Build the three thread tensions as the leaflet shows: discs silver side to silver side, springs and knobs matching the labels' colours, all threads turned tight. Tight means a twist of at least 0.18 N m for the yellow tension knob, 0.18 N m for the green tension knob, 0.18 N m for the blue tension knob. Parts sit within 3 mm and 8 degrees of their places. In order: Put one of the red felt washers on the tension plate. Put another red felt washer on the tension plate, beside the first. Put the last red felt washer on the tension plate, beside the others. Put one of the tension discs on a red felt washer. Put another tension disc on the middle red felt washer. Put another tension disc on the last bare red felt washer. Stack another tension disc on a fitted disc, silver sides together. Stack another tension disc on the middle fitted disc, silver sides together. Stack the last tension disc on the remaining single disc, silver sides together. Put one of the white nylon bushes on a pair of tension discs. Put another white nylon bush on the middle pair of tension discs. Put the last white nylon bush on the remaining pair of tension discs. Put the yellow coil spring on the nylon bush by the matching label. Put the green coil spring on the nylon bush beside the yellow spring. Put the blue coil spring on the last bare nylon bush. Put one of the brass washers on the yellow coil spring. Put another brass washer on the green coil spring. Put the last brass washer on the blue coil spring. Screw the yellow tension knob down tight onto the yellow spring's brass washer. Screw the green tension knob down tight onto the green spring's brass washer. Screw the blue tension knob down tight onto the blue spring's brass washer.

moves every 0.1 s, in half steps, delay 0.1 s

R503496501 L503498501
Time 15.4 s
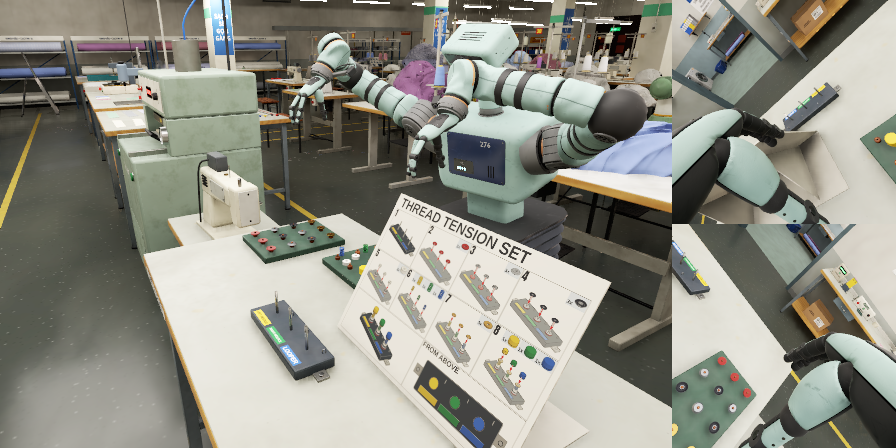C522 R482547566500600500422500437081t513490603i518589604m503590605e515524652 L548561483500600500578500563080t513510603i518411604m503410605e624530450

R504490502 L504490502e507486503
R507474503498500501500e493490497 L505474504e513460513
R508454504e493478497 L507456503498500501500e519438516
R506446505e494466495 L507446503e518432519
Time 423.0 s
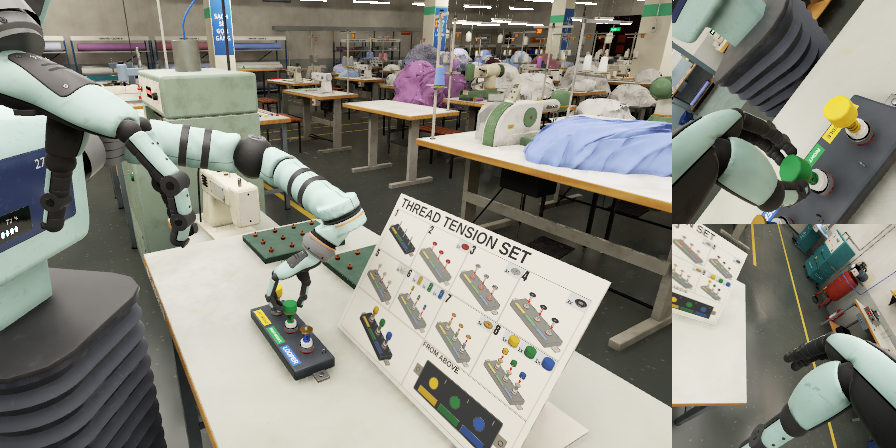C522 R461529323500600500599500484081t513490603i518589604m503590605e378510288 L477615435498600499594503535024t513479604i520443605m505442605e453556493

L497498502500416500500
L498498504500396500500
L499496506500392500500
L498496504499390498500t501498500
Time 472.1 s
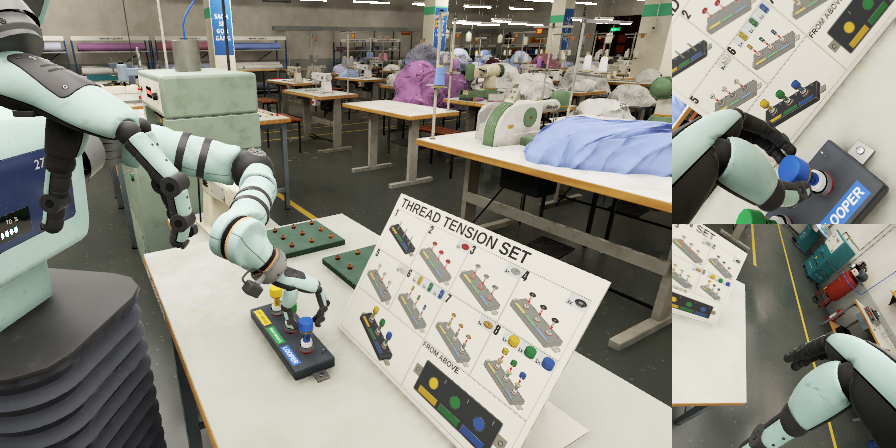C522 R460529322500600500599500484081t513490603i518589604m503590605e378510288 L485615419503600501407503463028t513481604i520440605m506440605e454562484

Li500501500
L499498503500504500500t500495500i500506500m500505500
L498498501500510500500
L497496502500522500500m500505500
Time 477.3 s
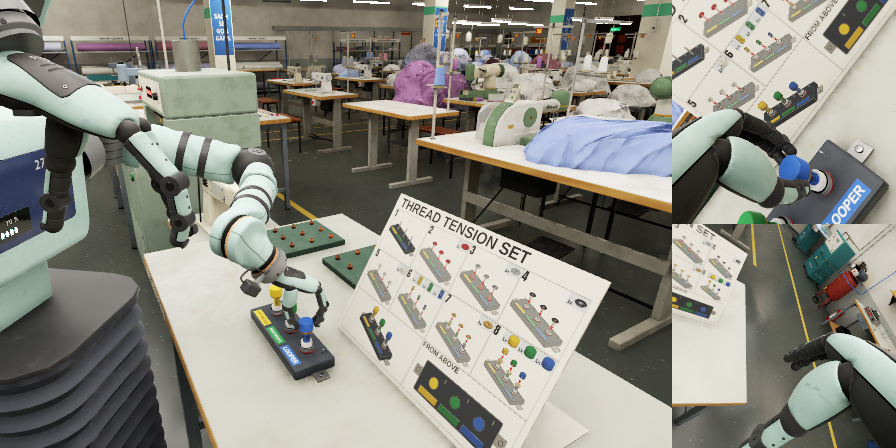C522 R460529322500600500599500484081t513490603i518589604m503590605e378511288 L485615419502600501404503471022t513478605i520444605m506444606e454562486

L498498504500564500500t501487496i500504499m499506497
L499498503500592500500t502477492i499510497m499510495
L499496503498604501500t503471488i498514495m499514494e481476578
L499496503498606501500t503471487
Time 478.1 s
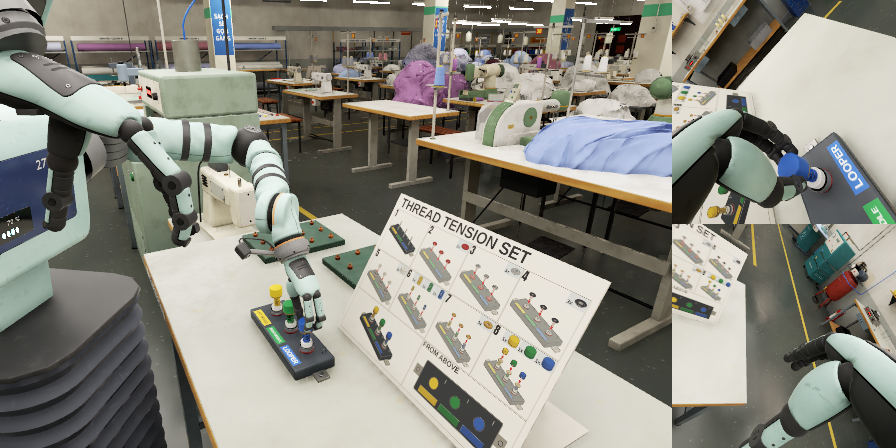C522 R461529323500600500599500484081t513490603i518589604m503590605e378511288 L485615420501600499456501590018t512475604i521444605m505445605e449552507

L501496502500592500500t503480493i498510497m500511496
L500496500500600500500t502483494i499509497m500510496
L498496501498604501500t501484495m499509497
L498496501499606503500t501485495i499508498
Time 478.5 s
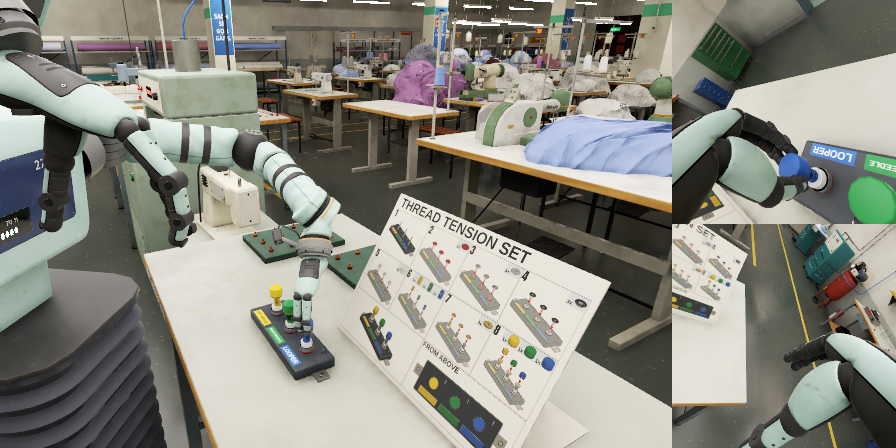C522 R460529323500600500599500484081t513490603i518589604m503590605e378511288 L485615420500600498528502596018t513475604i520444605m505445605e452557499

L497496499501606502500t501486496m500508497
L496494501500606500500t501484495i498509498m500509497
L497494502500578500500t501482494i498510497m500510496
L497494502502536499500t502481494
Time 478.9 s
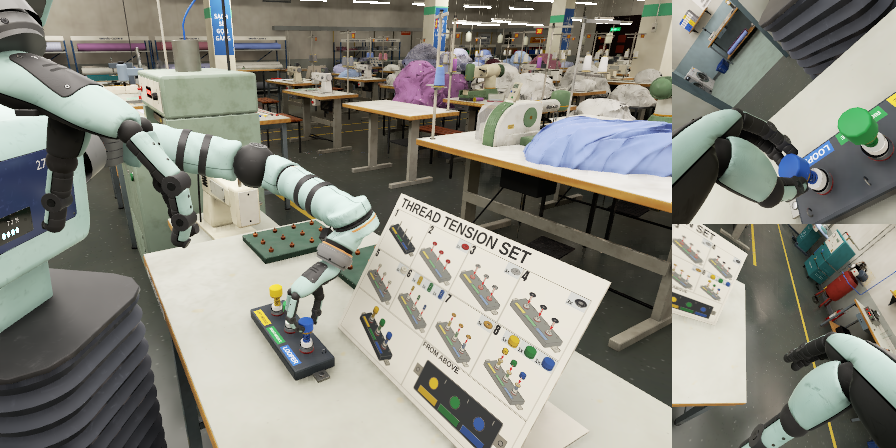C522 R461529322500600500599500484081t513490603i518589604m503590605e378511288 L485615420498600497584503554018t513476604i520444605m505445605e456559480

Lt502482494m500509496
Li499509497
Lt501483495i499508498m500508497
L497494502501498502500t501492498i499504499m500504499
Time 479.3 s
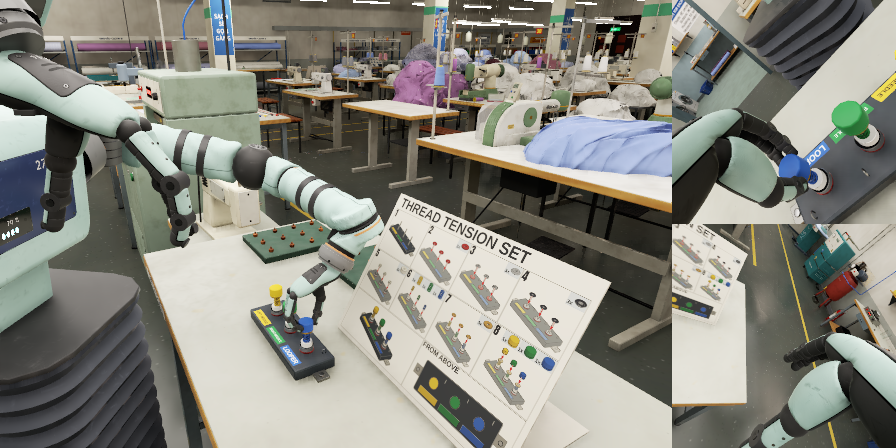C522 R461529323500600500599500484081t513490603i518589604m503590605e378511288 L485615420498600498586502551018t513476604i520444605m505445605e456558479

L497494502501494502500t500501500i499500500m499500500
L497496502500468500500i500499500m500499500
L497496502500432500500t500501500i500498500m500498500
L498496504500410500500t500501500i500497500m500497500
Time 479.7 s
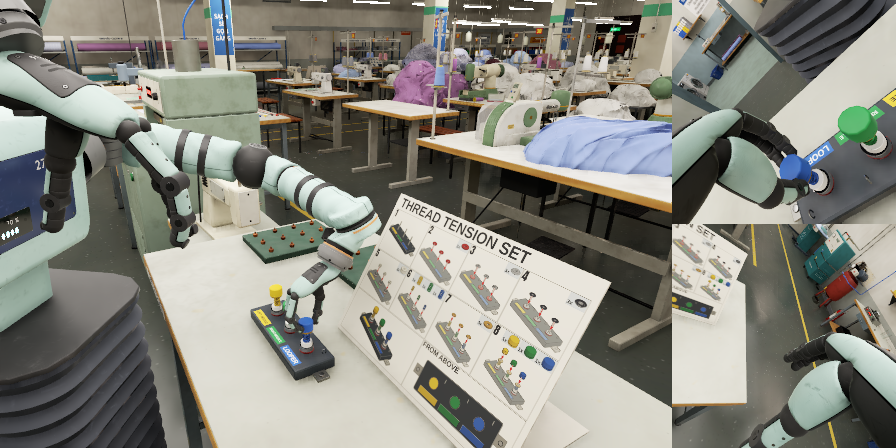C522 R461529322500600500599500484081t513490603i518589604m503590605e378511288 L485615419498600499570502572023t512479605i520443605m505444605e455559486

L496498505499404498500t501501500m500497500
L498498504499402498500i500499500e477486579
L499498503499402498500t501502500
L497498502499404498500
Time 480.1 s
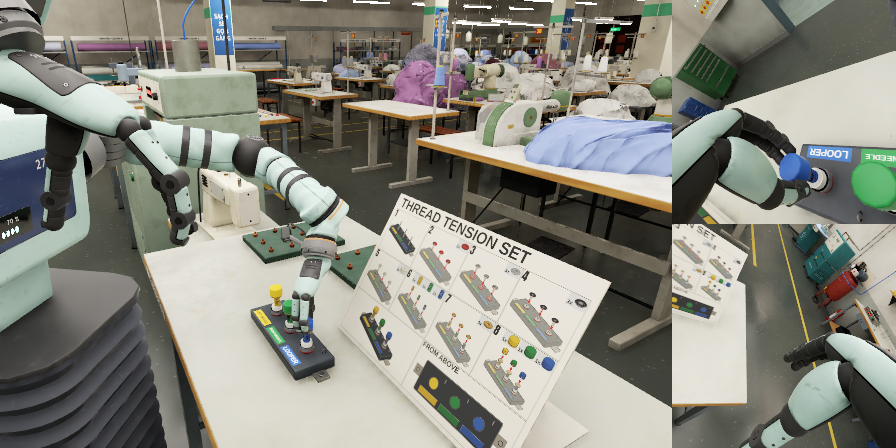C522 R460529323500600500599500484081t513490603i518589604m503590605e378510288 L485615420500600499503501600026t512480605i520441605m505441605e450556503

L496498501497410499500t500501500
L494496499497412499500
L494498499498410501500
L498498501497408499500
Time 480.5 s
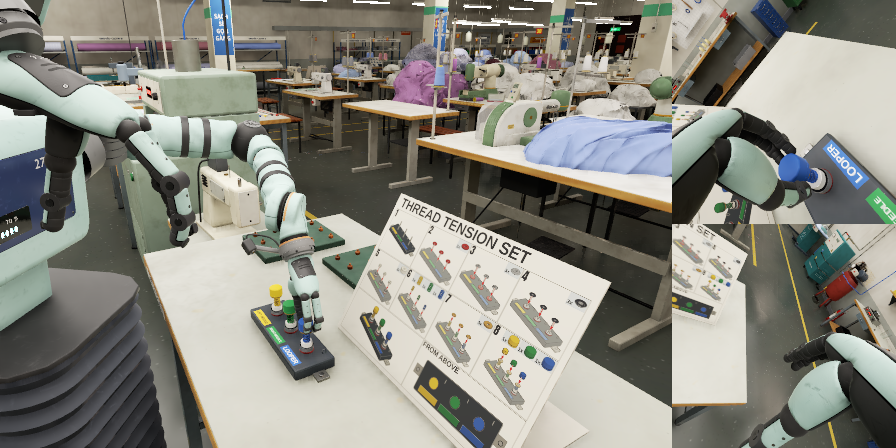C522 R461529323500600500599500484081t513490603i518589604m503590605e378510288 L485615420500600499439501579027t513481605i520441605m505441605e449552507

L500496500499404498500m501499500
L500496500501402497500
L498496501501402497500
L497498499502402499500i500499500
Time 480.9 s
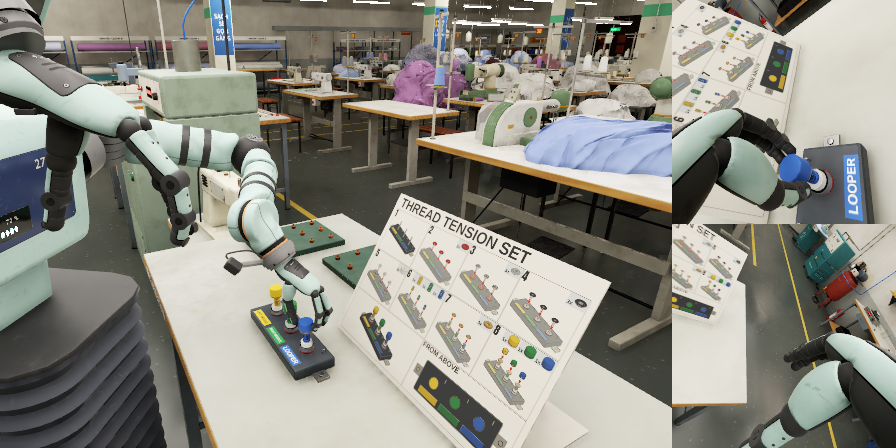C522 R460529323500600500599500484081t513490603i518589604m503590605e378510288 L485615420502600498402502518028t513481605i520441605m506440605e451559499

L497498499504404499500e521514413
L498496501504418499500
L498496501503456498500
hold
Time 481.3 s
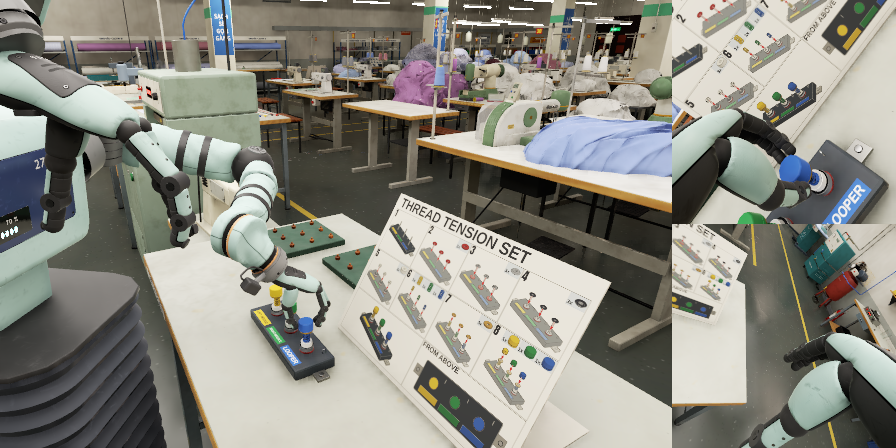C522 R461529322500600500599500484081t513490603i518589604m503590605e378510288 L485615419502600500407502464028t513481605i520440605m506440605e454561485

hold
hold
hold
L498496501500504500500t500495500i500504500m500505500
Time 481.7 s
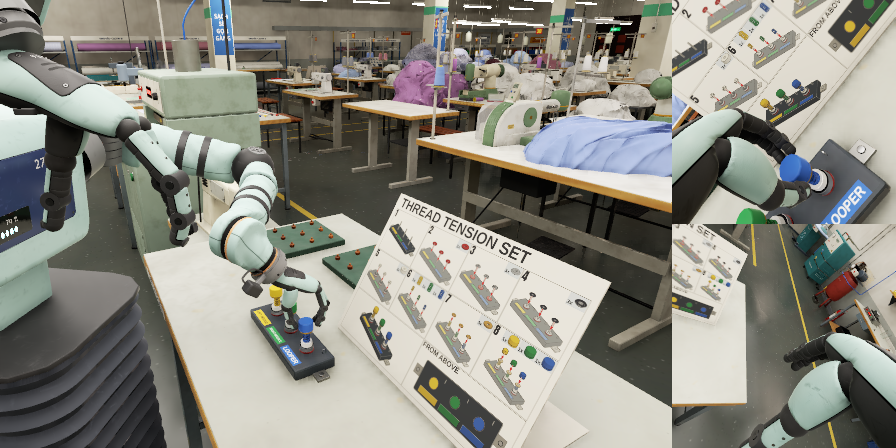C522 R460529323500600500599500484081t513490603i518589604m503590605e378510288 L485615420503600501407503464028t513481605i520440605m506440605e454561484

L498496501500508500500
L498498501500520500500t500495500i500504500m500505500
L498498504500536500500t500494499m499503499
L498498504500564500500t502480493i499508498m499510496
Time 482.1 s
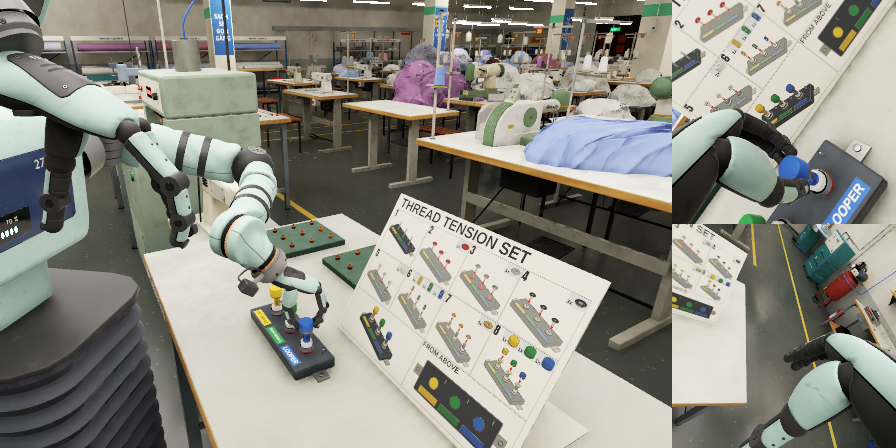C522 R460529322500600500599500484081t513490603i518589604m503590605e378510288 L485615419503600501402503479021t513478605i520444605m506444606e453561488

L498498504500588500500t503469486i498514495m499515493
L499496503500600500500t502472488m500513494
L499496503498604501500t500476490i499511496e483466567
L499496503498604501500t500477491i499510497m500512495
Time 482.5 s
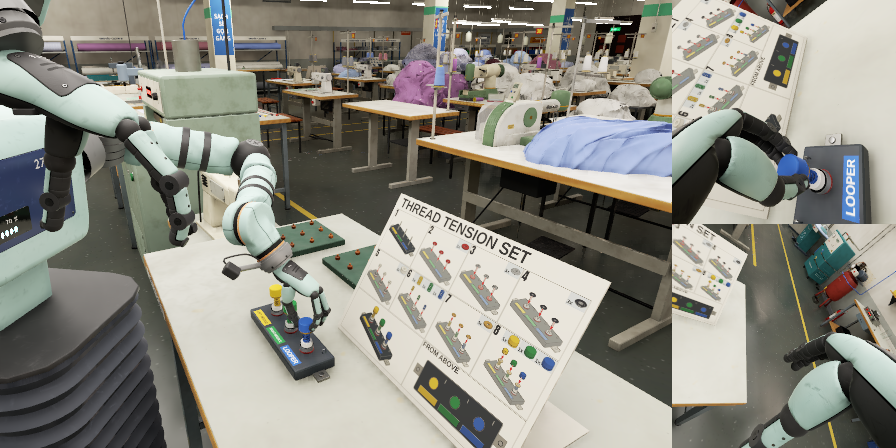C522 R460529323500600500599500484081t513490603i518589604m503590605e378510288 L485615419502600500413502548017t515475604i519445605m505445605e450558503

L499496503498604501500t499480492i499509497m499511495
L499496503498598501500t499482494i499507498m499509497
L502496503498590501500t499485495i499506498m500508497e505486494
L504496502498592501500t499486495e503530483
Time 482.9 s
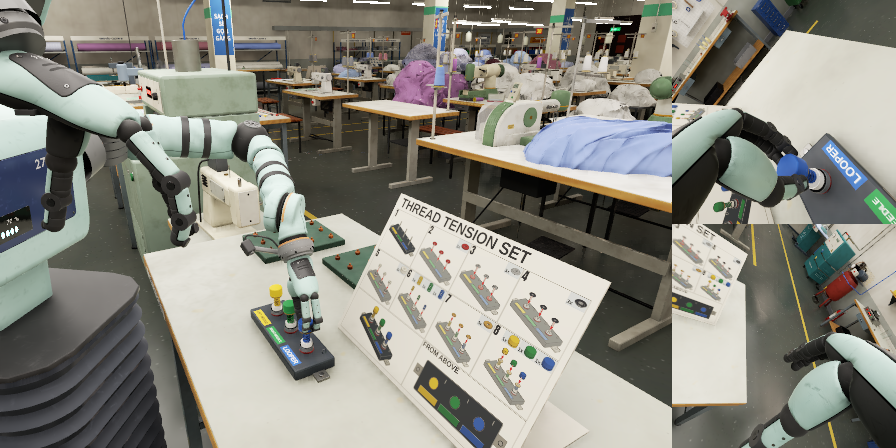C522 R460529323500600500599500484081t513490603i518589604m503590605e378510288 L485615420501600499468501595018t514475604i520445605m505444605e450551506

L501496502498598501500t498486495i499506498
L500494500497602502500t497485495
L500494500497604502500t498480493i499509498m499511496
L497494499498604501500t499477491i498511497m499513495
